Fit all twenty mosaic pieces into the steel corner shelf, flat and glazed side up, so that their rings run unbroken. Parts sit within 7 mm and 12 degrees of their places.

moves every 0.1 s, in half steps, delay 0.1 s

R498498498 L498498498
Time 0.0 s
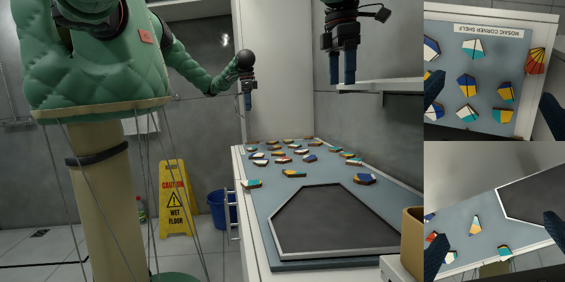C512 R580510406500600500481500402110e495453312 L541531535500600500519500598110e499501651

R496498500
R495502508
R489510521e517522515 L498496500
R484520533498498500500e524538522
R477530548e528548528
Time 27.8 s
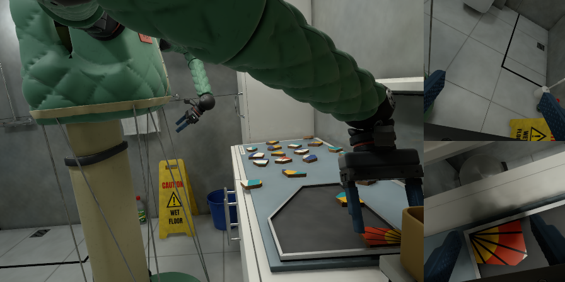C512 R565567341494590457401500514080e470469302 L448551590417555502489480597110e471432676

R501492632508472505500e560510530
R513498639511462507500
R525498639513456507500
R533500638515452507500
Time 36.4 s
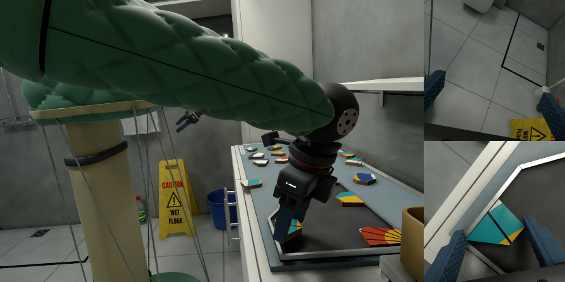C512 R527569349478596520567500575067e431470293 L448551590417555502489480597110e471433676

hold
R500498502
hold
hold
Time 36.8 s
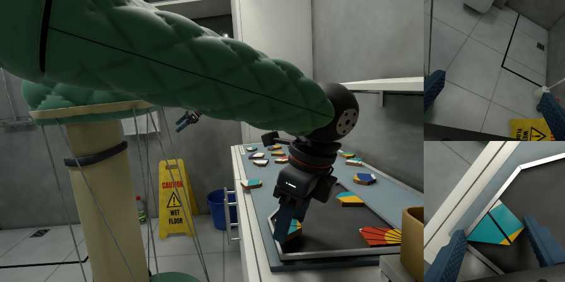C512 R527569350478596520567500575067e431470293 L448551590417555502489480597110e471433676

hold
R498504500500500498500
R498510502
R498514502500502498500
R498512500
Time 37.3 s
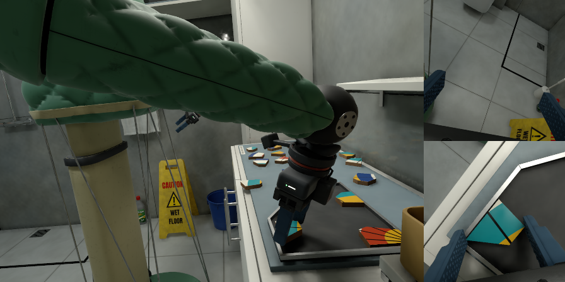C512 R527570350479596520567499575067e431471293 L448551590417555502489480597110e471433676

R498508498
R498504500
hold
R498498500
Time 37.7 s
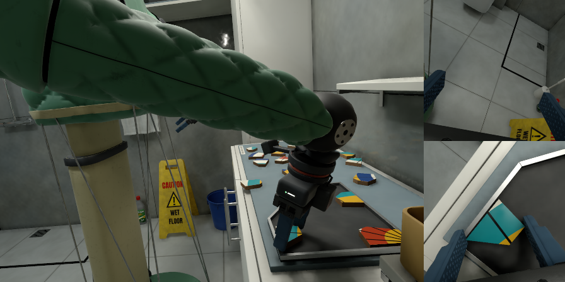C512 R527573350480596520567499574067e431472293 L448551590417555502489480597110e471433676

hold
hold
R498498500500500500510
R498498500500500500505
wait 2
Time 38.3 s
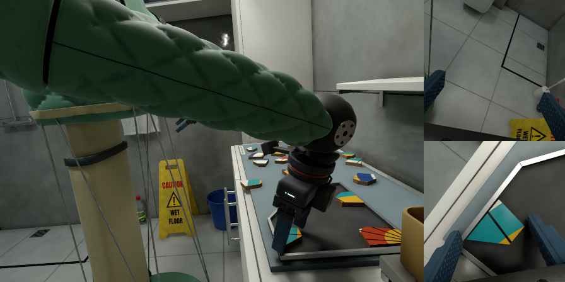C512 R527573350479596520567499574077e431472293 L448551590417555502489480597110e471433676

hold
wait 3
R500480502500500500509
R503462510
R515458545498504498500
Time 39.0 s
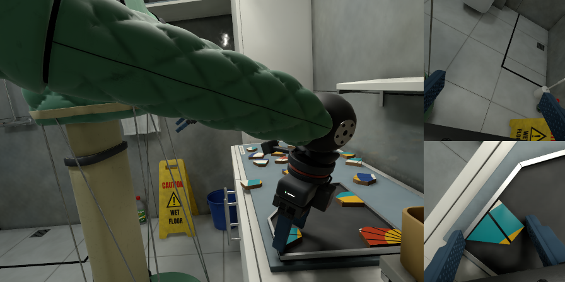C512 R528572350479596520567499574072e431472293 L448551590417555502489480597110e471433676

R528466584496508498500
R538480612494512500500
R542492621494514500500e584552528
R545498629494514498500e592554534
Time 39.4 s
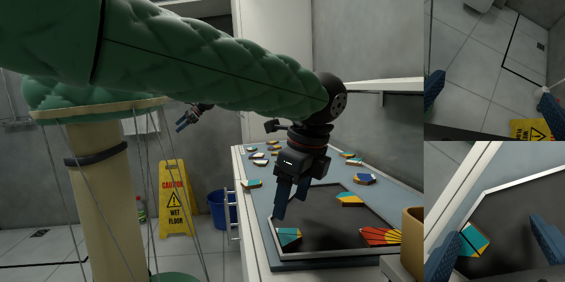C512 R533565365481596518571501570081e439476295 L448551590417555502489480597110e471433676

R542498625494516498500
R543498629494518498500
R543496625494518498500
R542498623492518497500
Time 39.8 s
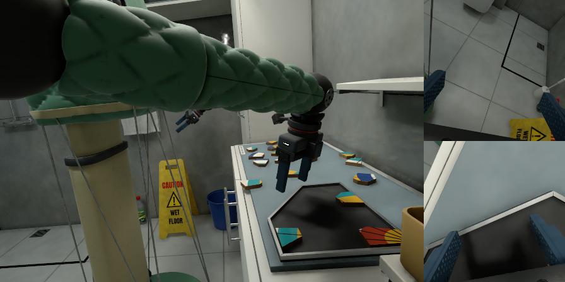C512 R543565393484597516579503561081e458488303 L449551590417555502489480597110e471433676

R542498623492518497500e601552569
R545498625494520496500e601548575
R544498623494520496500e600546582
R548498621494520496500
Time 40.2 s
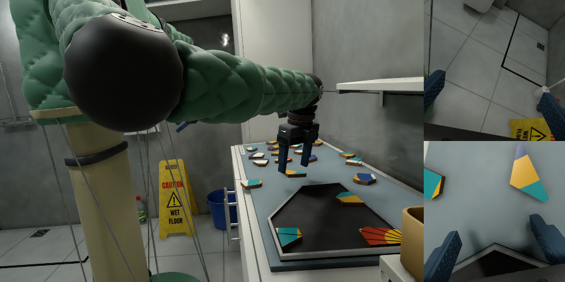C512 R553565420487598512587505549081e479499317 L448551590417555502489480597110e471432676

R554496621494520496500
R560498620494522496500
R564498616494522496500
R565496610494520496500
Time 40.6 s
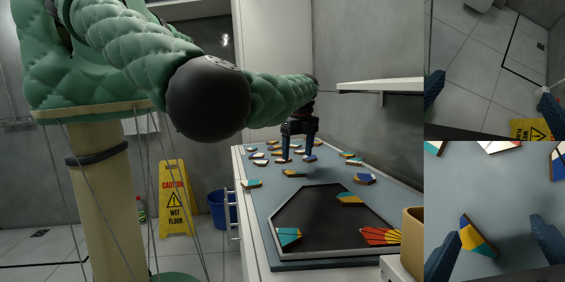C512 R565565446491599509594506535081e499508337 L448551590417555502489480597110e471433676

R570496614494520494500e586514616
R570498612494520494500e580508619
R570496614496518494500e574506623
R570496612496518494500
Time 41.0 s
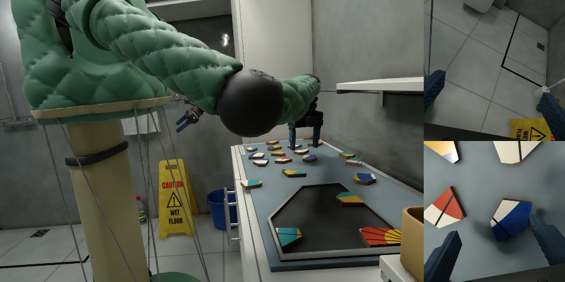C512 R580565471494600505598505520081e516512361 L448551590417555502489480597110e471433676

R567496610496518494500
R568498612496516494500
R567498608496514494500
R567500608498512496500
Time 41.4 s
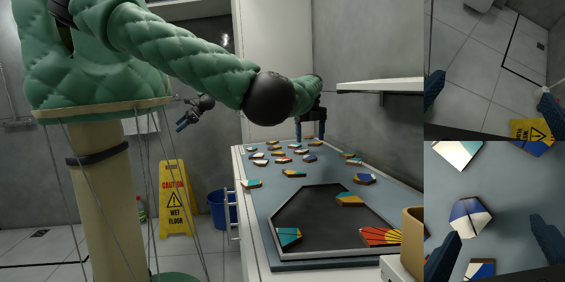C512 R595565495497600501600502507081e529512387 L448551590417555502489480597110e471433676

R559508596498512496500
R538518562
R520524529
R506518504
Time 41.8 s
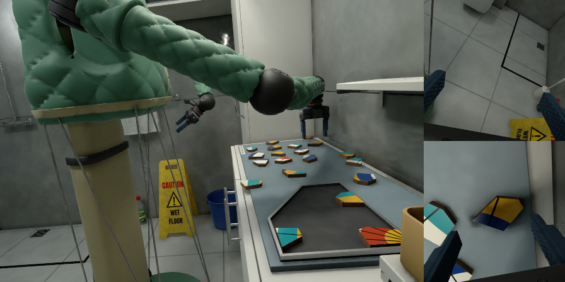C512 R608568516499600499600501499081e536509411 L449551591417555502489480597110e471433676

hold
hold
hold
hold
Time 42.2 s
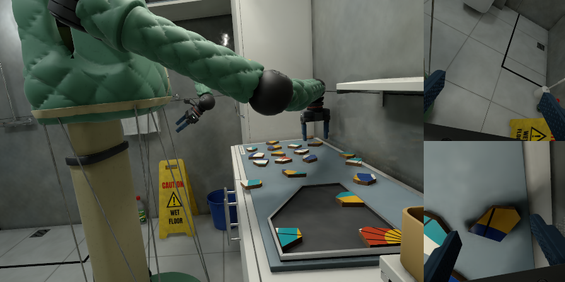C512 R609570516500600500600500499081e536510413 L448551590417555502489480597110e471433676

hold
R498496498
R498496496
hold
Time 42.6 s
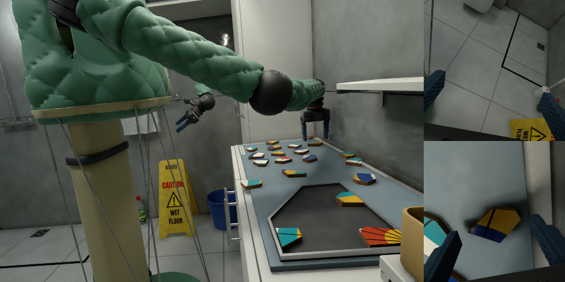C512 R609570517500600500600500499081e536510413 L448551591417555502489480597110e471433676

hold
hold
R496504498500502498500
R496512498
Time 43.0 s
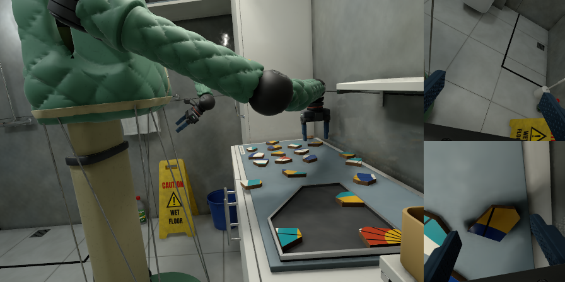C512 R609570516500600500600500499081e536510413 L448551590417555502489480597110e471433676

R496516498
R498512498
R498510498
hold
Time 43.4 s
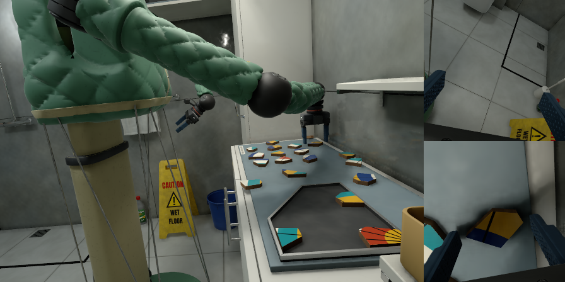C512 R609574516500600500600500498081e535511413 L448551590417555502489480597110e471433676

R496500500
hold
hold
hold
R498496498502500500477
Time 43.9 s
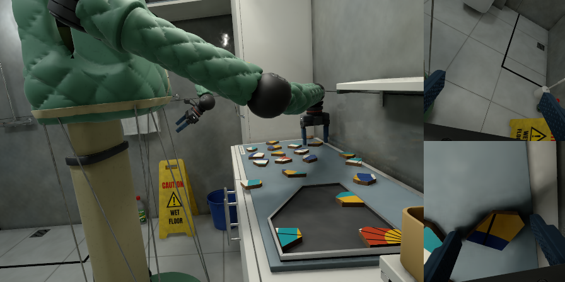C512 R608575516500600500600500498081e535511413 L448551590417555502489480597110e471433676

hold
hold
hold
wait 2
R498478498
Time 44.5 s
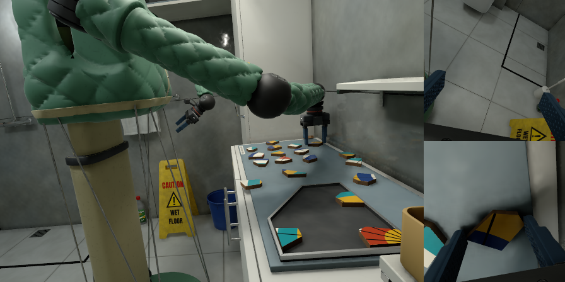C512 R608575516500600500600500498067e534512413 L448551590417555502489480597110e471433676

R495460492500498500500
R486444467500490500500
R472440436500482500500
R459456405500476500500
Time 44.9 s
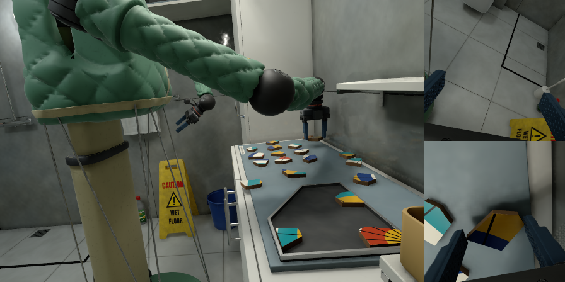C512 R607567512501600500600499503067e535509408 L449551591417555502489480597110e471433676

R450476381500470500500
R445492371500466502500
R445496371498462502500
R448498375498460502500
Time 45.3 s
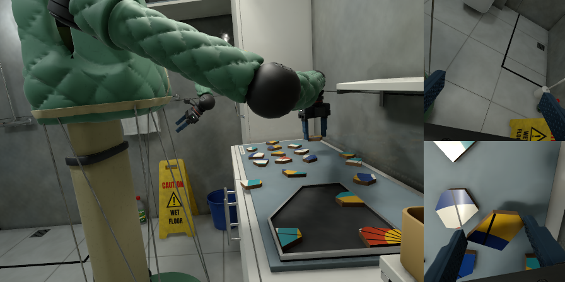C512 R597562488501600501597499525067e530508383 L448551590417555502489480597110e471433676

R448498375500460502500
R445500373500458502500
R445500371500456500500
R446498375500456500500e443464396
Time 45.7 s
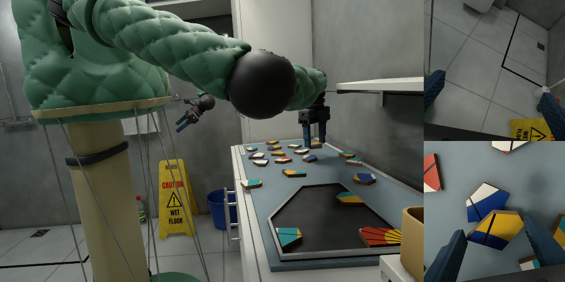C512 R586562461501600500584499553067e519504357 L448551590417555502489480597110e471433676

R445498373498454500500
R448498375500454502500
R448498375500454502500
R448498375500456500500
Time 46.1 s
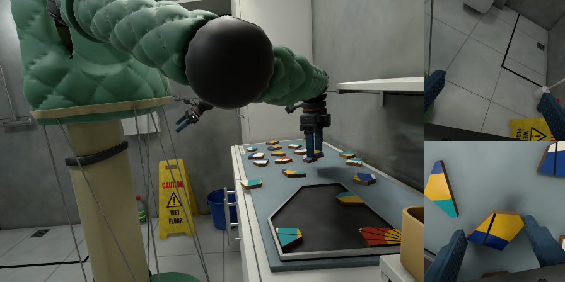C512 R575562434500600501562499579067e504496334 L448551590417555502489480597110e471433676

R448498375500456500500
R448496375500456500500e419452425
R445496373500456500500e415446428
R448496375500458500500
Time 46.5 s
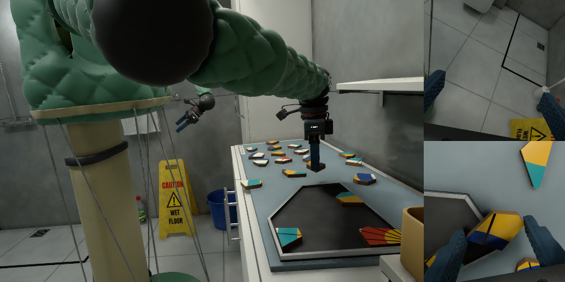C512 R564562408501600501532499595067e485486315 L448551590417555502489480597110e471432676

R448500375498458500500
R448498375498460500500
R446498377500464500500
R446498375500466502500e409452460
